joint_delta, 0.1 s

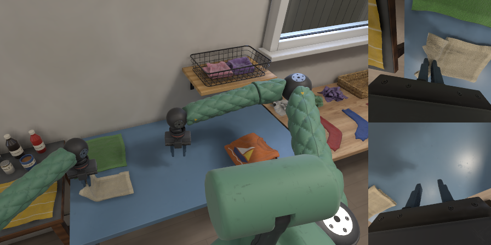R joints 105 35 -104 118 -82 80 -78, 643 -45 898, 0 0 -100, -36 -93 1, 40. L joints 86 66 -87 117 85 -92 46, 679 370 850, 0 7 -100, -9 -99 -6, 8. Torso joints 535. Base. Camera -73 221 1714, 71 -29 -64, -39 -92 -1

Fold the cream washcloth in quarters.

L515478496509493469530497 B500500500
